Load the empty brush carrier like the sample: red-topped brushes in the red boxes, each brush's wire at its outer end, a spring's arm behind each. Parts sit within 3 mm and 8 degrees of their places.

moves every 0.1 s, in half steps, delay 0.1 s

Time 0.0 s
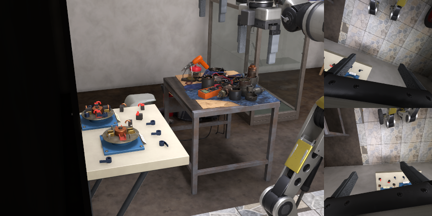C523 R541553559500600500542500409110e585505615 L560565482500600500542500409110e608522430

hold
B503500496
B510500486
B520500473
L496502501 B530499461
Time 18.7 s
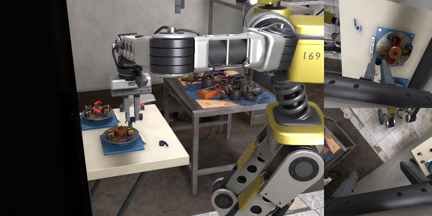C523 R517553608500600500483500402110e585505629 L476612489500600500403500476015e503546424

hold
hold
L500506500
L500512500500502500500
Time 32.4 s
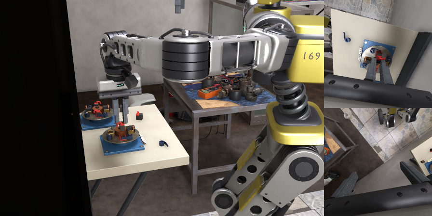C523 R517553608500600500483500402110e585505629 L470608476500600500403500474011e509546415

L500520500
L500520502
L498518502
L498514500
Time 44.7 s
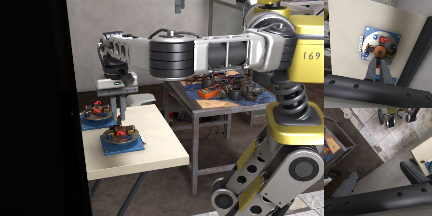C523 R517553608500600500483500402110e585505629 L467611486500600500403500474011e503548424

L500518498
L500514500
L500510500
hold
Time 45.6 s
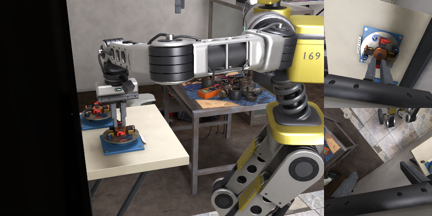C523 R517553608500600500483500402110e585505629 L467614486500600500403500475021e503550424

hold
L500490500
L500474500e502480500
L499466510e499480504
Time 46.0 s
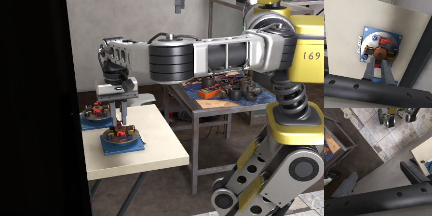C523 R517553608500600500483500402110e585505629 L467613486500600500403500475017e503549424

L498470529500502500500e490486518
L497482549500506500514
L494492570500508500500
L492498586500510500500
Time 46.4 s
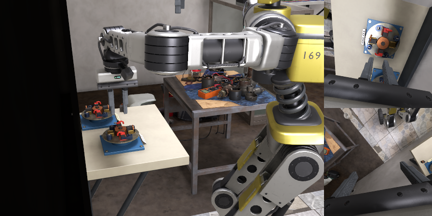C523 R517553608500600500483500402110e585505629 L467607493500600500403500478031e500546428

L492506598500512500500
L493514604500512500500e471506595
L493518606502512502500e478506598
L492524600502512502500e485512595
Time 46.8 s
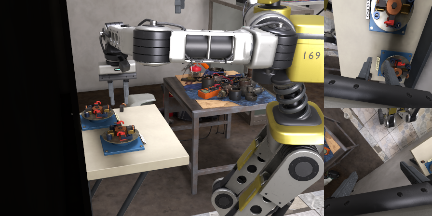C523 R517553608500600500483500402110e585505629 L465609516500600500401500486031e493547447

L493528592500510500500
L493532576500508500500
L496534557500508502500
L497528535
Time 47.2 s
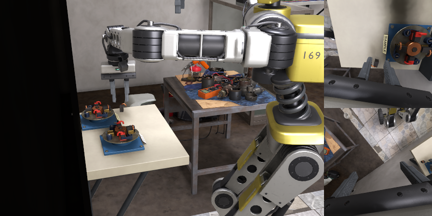C523 R517553608500600500483500402110e585505629 L463616534501600500400500494031e492551467

hold
hold
L500500498
hold
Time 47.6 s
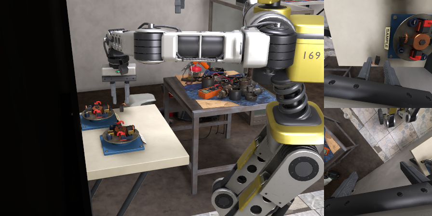C523 R517553608500600500483500402110e585505629 L463618537500600500400500495031e492553472

L500506500500502500493
L502516500
L502520500500502500500
L500516500
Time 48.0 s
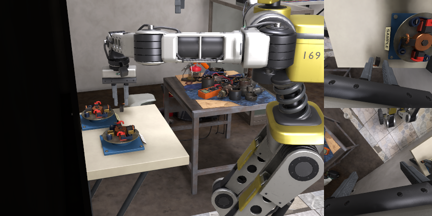C523 R517553608500600500483500402110e585505629 L463621537500600500400500496024e492554472

L498508500
hold
L500500500500500500476
hold
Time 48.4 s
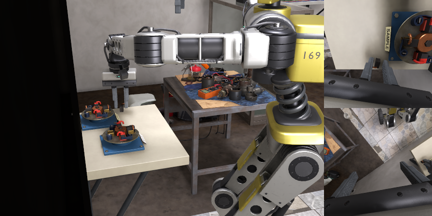C523 R517553608500600500483500402110e585505629 L463622537500600500400500496019e492555472

hold
hold
L500486500
L500462500
L501448492502494500500
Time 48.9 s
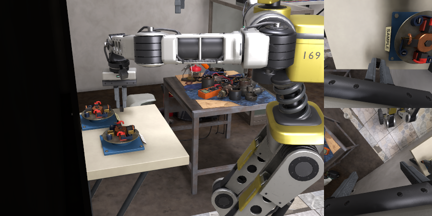C523 R517553608500600500483500402110e585505629 L463621537500600500400500496011e492555472

L501450480500484498500e499468478
L501458465500470498500e499468466
L499468452500456500500
L499476437500444500500
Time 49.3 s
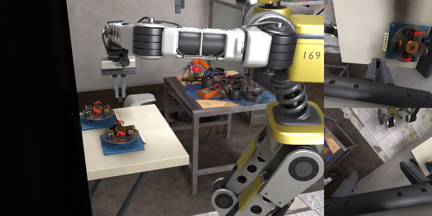C523 R517553608500600500483500402110e585505629 L463610533500600500401500484011e492548467

L500480427500434498500
L500484419500428498500
L500490413500424500500e515484421
L499494409500420500500e521482420
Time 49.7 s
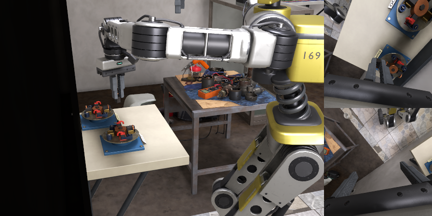C523 R517553608500600500483500402110e585505629 L463606517500600500421500439011e493546451

L501498409500418498500
L502500413500422498500
L500502417498426500500
L499504423498432500500
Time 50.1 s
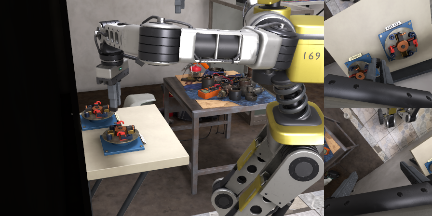C523 R517553608500600500483500402110e585505629 L464605497500600501470501405011e498544434

L500504433500440498500
L501504447500450498500
L501504462500464500500e517494475
L499504476500478500500e512492484
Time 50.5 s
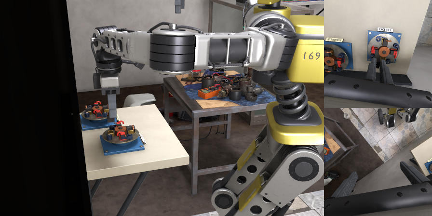C523 R517553608500600500483500402110e585505629 L464606482500600500516500401011e504545423

L501502490e505498493
Le500500500
hold
hold
L498510500
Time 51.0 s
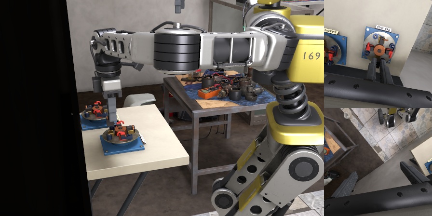C523 R517553608500600500483500402110e585505629 L464607479500600500526500403011e505544421

L498520500
L500524500
L500522500
L500518500498498502500
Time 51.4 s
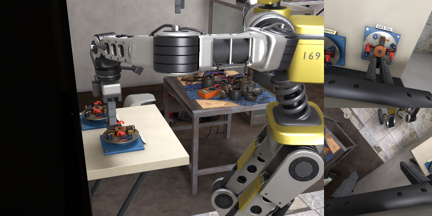C523 R517553608500600500483500402110e585505629 L463610479501600500525500403011e505545421

L500516500
L502514500500500500500
L502512500
L500506500
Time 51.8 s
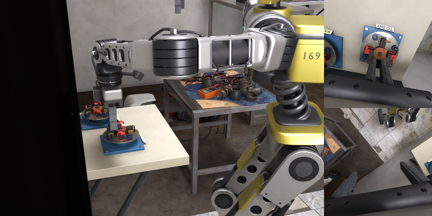C523 R517553608500600500483500402110e585505629 L464614479500600500526500403011e505547421

hold
hold
L500500500500500500510
L500500500500500500506
hold
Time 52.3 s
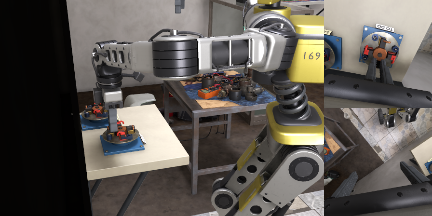C523 R517553608500600500483500402110e585505629 L464614479500600500526500403012e505547421

hold
L500486500
L500462500
L508438503
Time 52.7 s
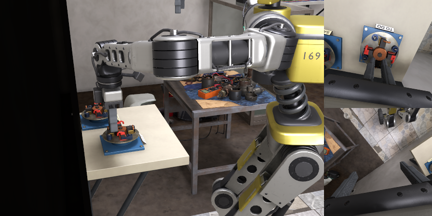C523 R517553608500600500483500402110e585505629 L464613479500600500526500403017e505547421

L523420507
L538412511500500500540
L551410515500500500540e515460492
L553418515500500500540e514460496
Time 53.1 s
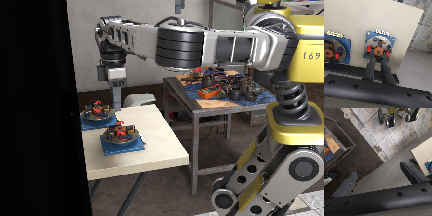C523 R517553608500600500483500402110e585505629 L468597481499600500526500403021e507541419

L544432512500500498540
L529454508500500498540
L513480504500500498519
hold
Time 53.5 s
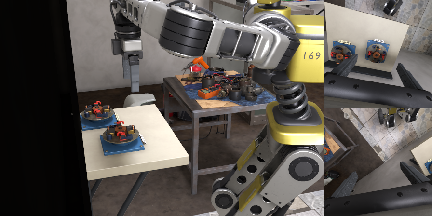C523 R517553608500600500483500402110e585505629 L478582483500600500526500403101e509534419

L498500500500500500500
hold
hold
hold
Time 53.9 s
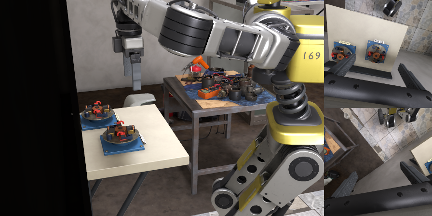C523 R517553608500600500483500402110e585505629 L478581483500600500526500403110e509534419

hold
hold
hold
hold
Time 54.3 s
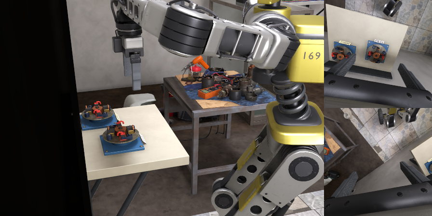C523 R517553608500600500483500402110e585505629 L478581483500600500526500403110e509534419

hold
hold
hold
hold
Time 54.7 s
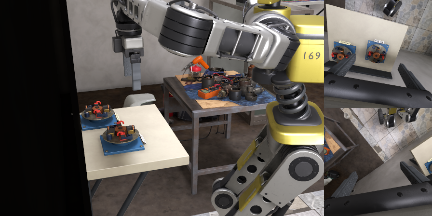C523 R517553608500600500483500402110e585505629 L478581483500600500526500403110e509534419

done
